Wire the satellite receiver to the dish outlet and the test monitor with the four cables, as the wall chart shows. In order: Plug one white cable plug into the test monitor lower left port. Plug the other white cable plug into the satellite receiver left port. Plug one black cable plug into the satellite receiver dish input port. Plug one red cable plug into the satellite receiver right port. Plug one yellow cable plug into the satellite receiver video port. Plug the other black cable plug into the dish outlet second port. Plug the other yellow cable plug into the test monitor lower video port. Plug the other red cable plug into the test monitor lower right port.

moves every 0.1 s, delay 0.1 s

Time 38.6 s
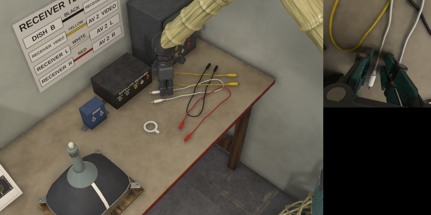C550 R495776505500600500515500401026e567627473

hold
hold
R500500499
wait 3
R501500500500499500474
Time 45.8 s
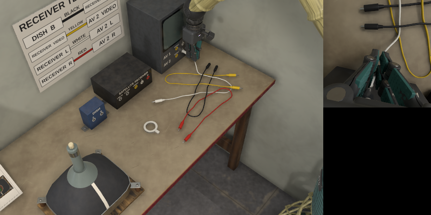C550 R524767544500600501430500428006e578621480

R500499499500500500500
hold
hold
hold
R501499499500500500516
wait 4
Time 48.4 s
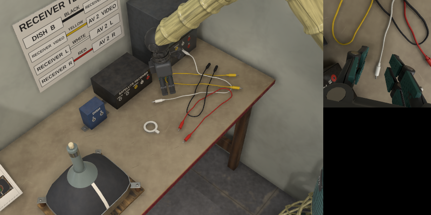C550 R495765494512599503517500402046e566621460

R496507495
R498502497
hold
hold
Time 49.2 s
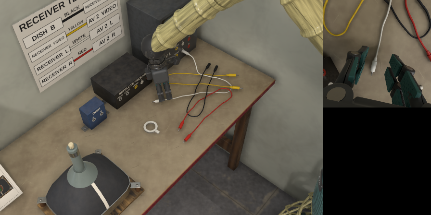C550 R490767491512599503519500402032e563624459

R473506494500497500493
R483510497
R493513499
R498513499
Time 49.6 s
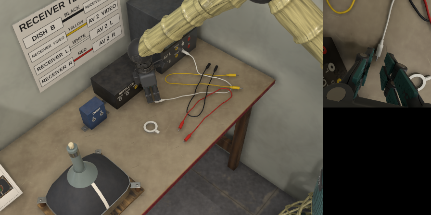C550 R482771490512599503521500402025e557630459

R500511499
R502509500
R504506501
R507503502
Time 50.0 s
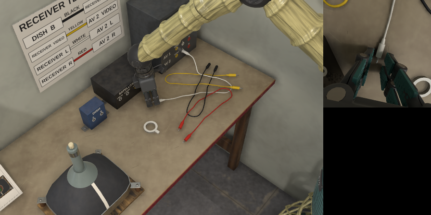C550 R482775490512599503521500402025e556632460

R509501502
R511500502
R511500502e503495498
R511500502
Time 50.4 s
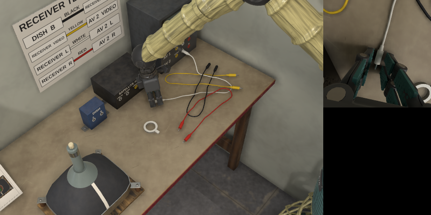C550 R487775491512599503522500402025e558630460

R510501502
R510501503
R511501503
R511501503
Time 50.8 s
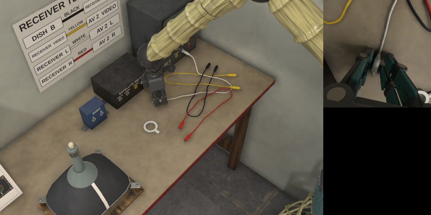C550 R490775492511599502521500402025e560628461

R509501502
R505501501
hold
hold
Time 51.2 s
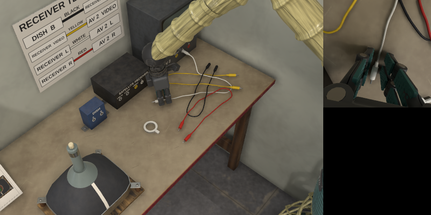C550 R493775492511599503521500402025e561627461

R501501500500499499490
R501501500500499499490
R500501500501500500490
R499501499500500500485
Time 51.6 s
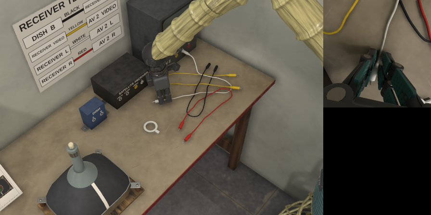C550 R494776493512599503522500402015e561627461

hold
hold
R500499500
R500491499
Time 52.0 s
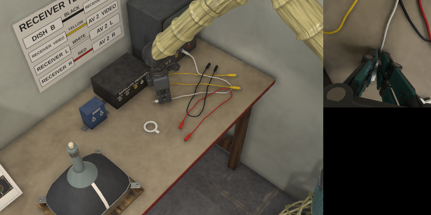C550 R494775493512599502522500402011e561627462

R500483499
R500481500
R500486500
R499493500
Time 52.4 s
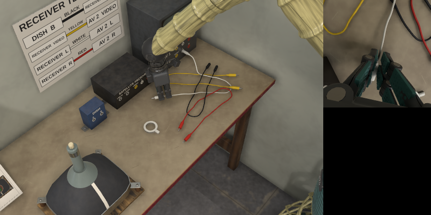C550 R494769493512599503522500402011e564624460

hold
hold
hold
R499493500500505500500
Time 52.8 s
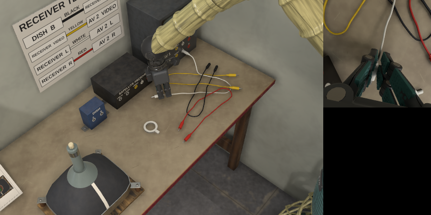C550 R493768493512599503522500402011e564623460

R498486500501512500500
R497486500501522500500
R496492501500532500500
R494497503499537499500
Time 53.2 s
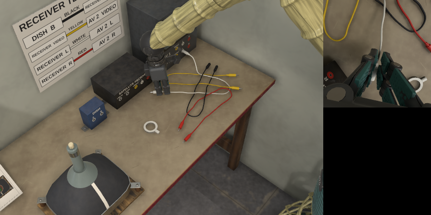C550 R492763493512599499490501401011e564622456

R493498503499539499500
R493498502500535500500
R494499503501529500500
R491503506500520500500
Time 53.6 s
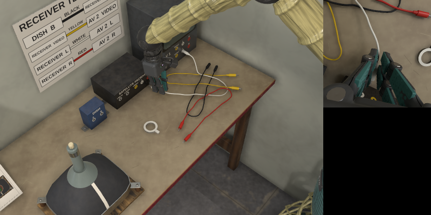C550 R489763494511599493441501419011e559625451

R489506508500512500500
R491506508500506500500
R494504506500502501500
R496502503
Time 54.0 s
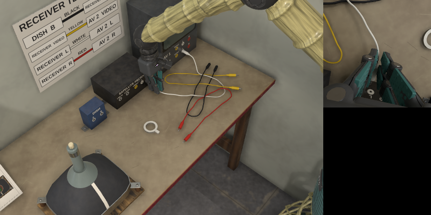C550 R485765498510599491432500427011e556629453

hold
hold
hold
R497500499500500499500
R493500499
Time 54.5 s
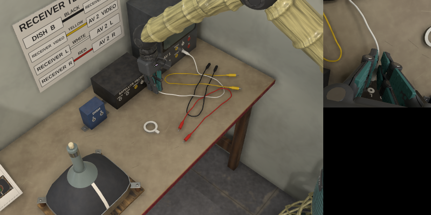C550 R484765498510599491432500427011e556630453

R492500501
R494500504
R495500506499501500500
R494500505
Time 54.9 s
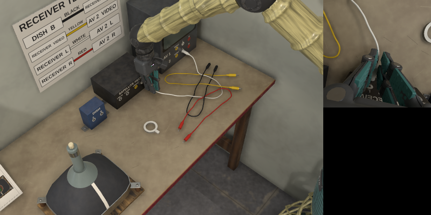C550 R482765499510599491432501427011e554632454

R496500503500500500500
hold
hold
R497499503
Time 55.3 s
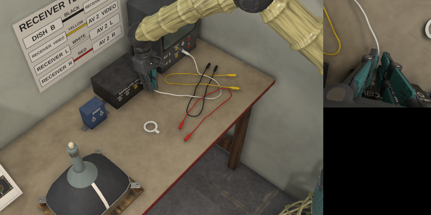C550 R480766500510599490432500427011e554633455

R494499505
R493499506
R493499506
R494499506
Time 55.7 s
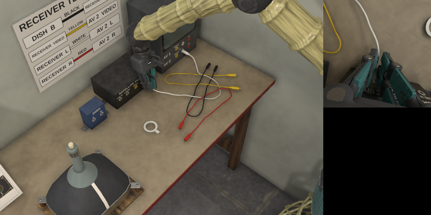C550 R479765501512599490432500427011e553635456

R495499505
hold
hold
R499499501
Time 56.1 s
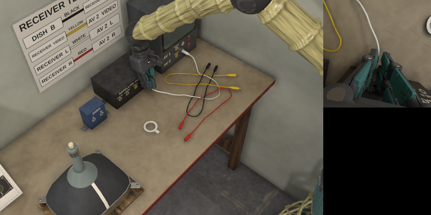C550 R478766501511599490432500427011e552635457

R502499499
hold
R502499499
hold
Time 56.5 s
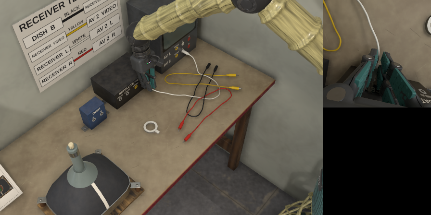C550 R479766501510599490432500427011e553634456

hold
R500499500500500500500
hold
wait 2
R501499500500500500511
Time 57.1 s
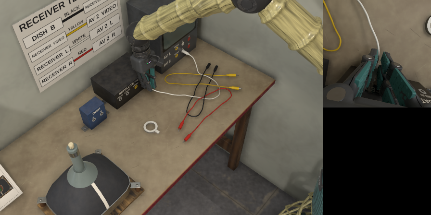C550 R479766501510599490432500427011e553634456

hold
hold
R500500499
R502497498501501500500
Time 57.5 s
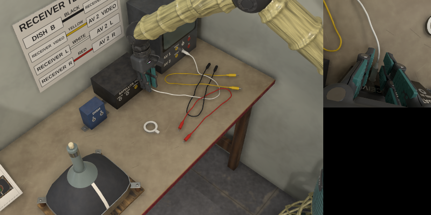C550 R479766501510599490432500427022e553634456

R509489496501503500500
R521484496500507500509
R537484502500516500500
R550490509500525500515
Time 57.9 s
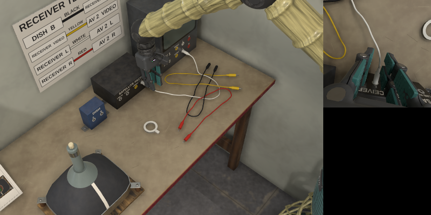C550 R488760501509599490423500436031e559626453

R556496515500530500500
R557499521500533500505
R555501528500535500500
R551501534500536499500e512491506
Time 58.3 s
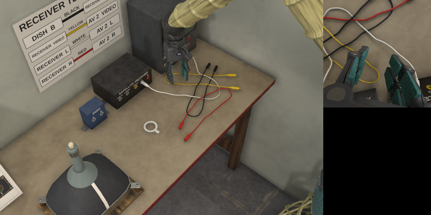C550 R513759509502599487402499481045e569616455

R546501540501537499500
R540503543501536499500
R534506540500530499500
R528509532500521499500
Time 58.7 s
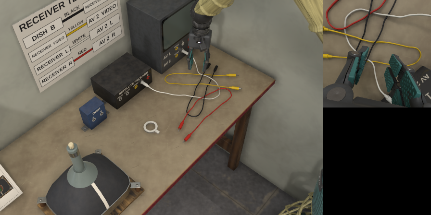C550 R531761527496599488406500533045e573616461

R521511521501512499500
R514511512501505500500
R509509506
R506506504
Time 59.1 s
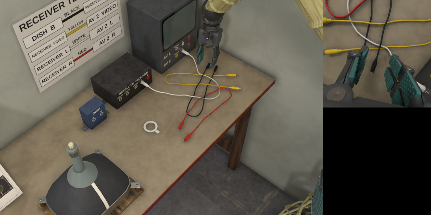C550 R539766534494599489410500544045e574618467

R503503501
hold
hold
hold
R498507500500502500486
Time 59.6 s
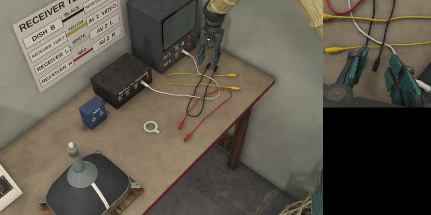C550 R539766534495599489410500544045e574618468

R496515500500503500480
R496519500500502499500
R497517500
R499512499501501500500
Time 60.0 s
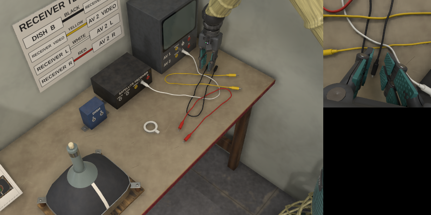C550 R538774534495599489411501546025e570622471

R500508500
R500503500
hold
hold
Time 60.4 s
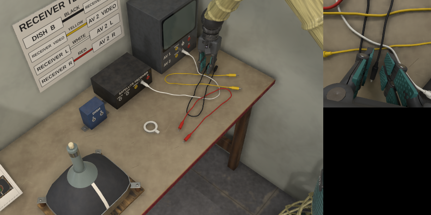C550 R538775534495599490412500547025e569623471

R500503500499500500490
R500503500499500500490
R500503500499500500490
R501502499499500500492
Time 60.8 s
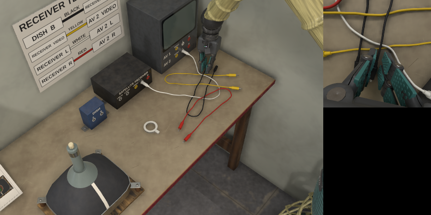C550 R538775534495599490412500547015e570623471

R501502499500500500493
R500502500500500500494
R500496500499500500495
R500486500499500500495
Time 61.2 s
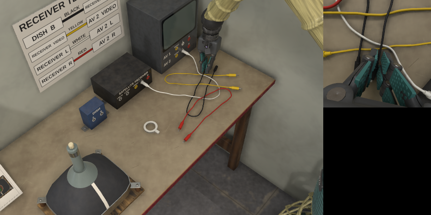C550 R538775534495599490412500547011e570623471

R498471498
R495457494500497500500e508481473
R485460484501491500500
R470475471501483499500
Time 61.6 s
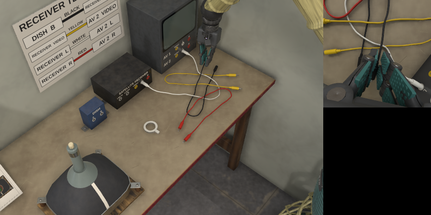C550 R535760531495599490409500541011e573616461

R458489462501478499500
R454496458502475499500
R455498458502475500500
R455498458501475501500
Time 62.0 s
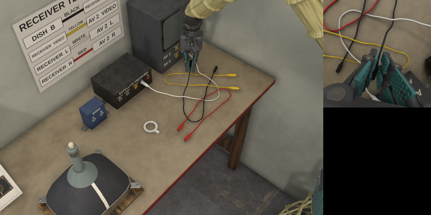C550 R515757514501600492400501506010e567616449

R454499458501475501500
R454499457502475501500e488508477
R454499457502475501500e487509477
R455499457501475501500e488510481
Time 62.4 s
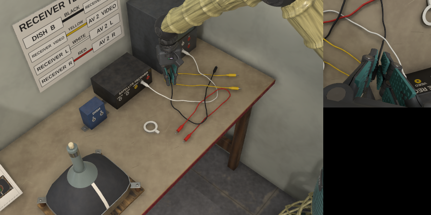C550 R494757495503600495405501468010e562620438

R455499458501475501500
R454499458501475502500
R456503463501477502500
R462510473501482502500
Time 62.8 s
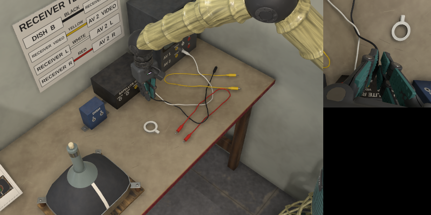C550 R474757478503600498424501435010e556626432

R471517486500488501500
R482520498500494501500
R490518504
R495512505
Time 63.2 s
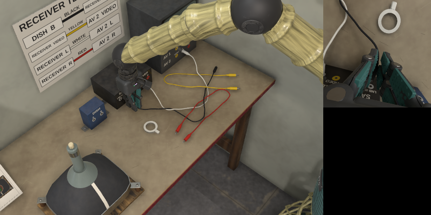C550 R464765476502600499432501427010e549633434

R498506503
R499502501
hold
hold
R496501501
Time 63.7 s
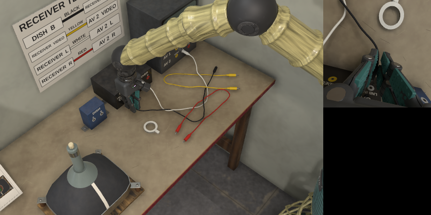C550 R464767476502600499432501427010e548635435

R492501502
R491501504
R493500504
R494499505
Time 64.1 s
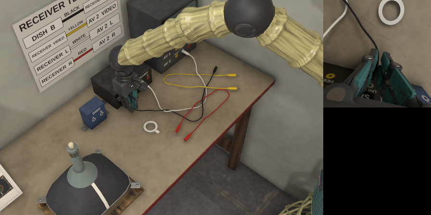C550 R461767477502600499432501427010e547637436

R495500505
R497500503
hold
hold
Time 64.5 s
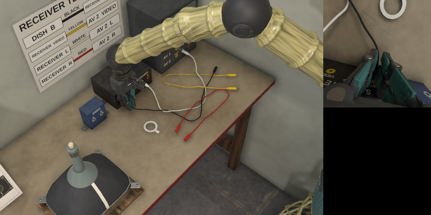C550 R460767479502600499432501427010e546638437

R497500503
R495499505
R494499506500500501500
R493499506
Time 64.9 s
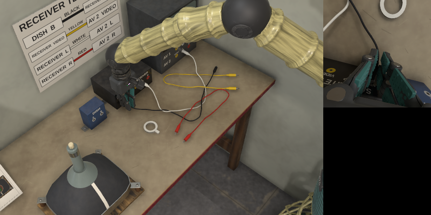C550 R459767479503600498432500427010e546639438

hold
hold
R498500501
R501500500
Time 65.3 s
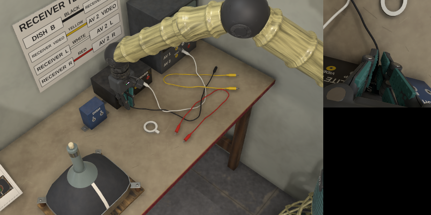C550 R458767480503600498432500427010e545639439

R501500499
hold
hold
R501500499500500500511
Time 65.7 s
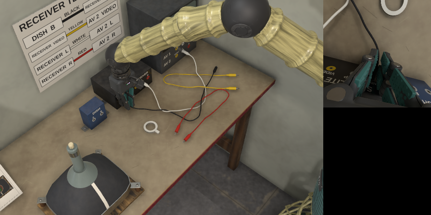C550 R458767480502600499432500427011e546639438

hold
hold
hold
R503495498500499500500
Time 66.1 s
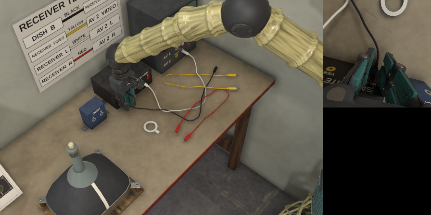C550 R459767480502600499432500427022e546638438

R508487494500497499500
R517483490500488499505
R526485488499474499500
R531491488499465498508
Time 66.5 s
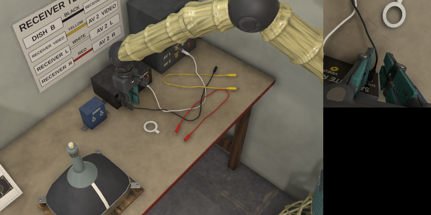C550 R467761475503600499454500411030e552630438

R532496489499460498500e520478512
R532499489499458497504e519481514
R532499489500458497500
R532500490500458497504
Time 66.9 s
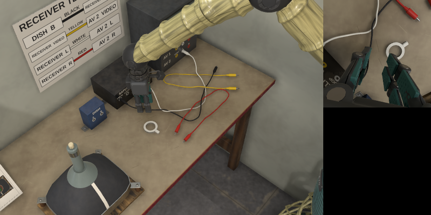C550 R480760471507600501509500400035e561621444

R532500490500458497500
R532500490501458498504
R531500490501459498500
R531501490501462498500
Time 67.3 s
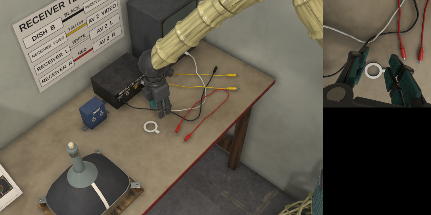C550 R495760465507599508572500431043e571614450

R530505490502467498500
R526508491501476499500
R520511492500487499500
R515512495500495499503
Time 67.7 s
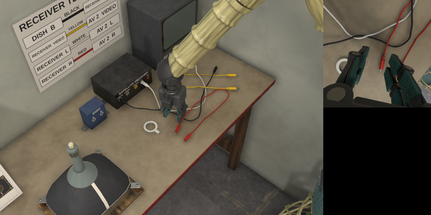C550 R505764462505599511590500455043e576611452

R510510497
R506505498
hold
hold
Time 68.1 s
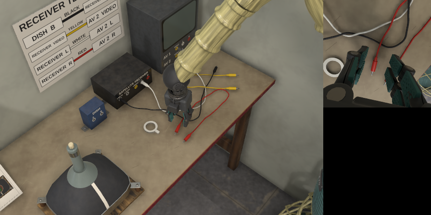C550 R508767461506599511590499456046e575611451

hold
R500500500
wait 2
R500508500500498500484
R500516500500496500479
R499518500
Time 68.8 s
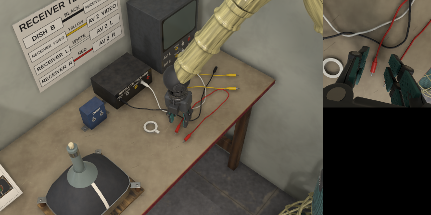C550 R508771461506599511591499459025e573613452

R500516500500498501500
R500512500
R500508500
R500504500
